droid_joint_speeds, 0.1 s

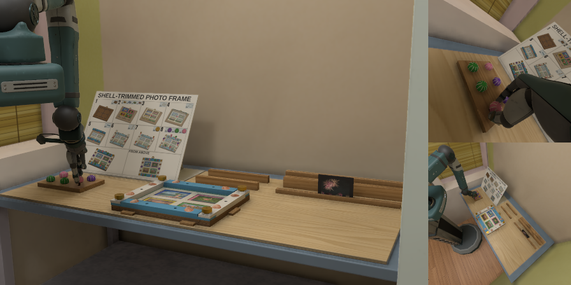R joints -51 69 117 -43 -2, 329 353 850, 2 -2 -100, 61 79 0, 11, tips 15 28 124, 15 65 125, 7 44 65. Torso joints 845. Base. Camera -268 -1136 1259, 60 78 -19, 79 -61 -1

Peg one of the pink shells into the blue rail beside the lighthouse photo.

[0.47, -0.19, 0.23, -0.10, 0.01, 1.00, 0.000, 0.000, 0.000, 0.000, 0.000, 0.000, 0.000, 0.000, 0.000, -0.001, 0.000, 0.000, 0.00]
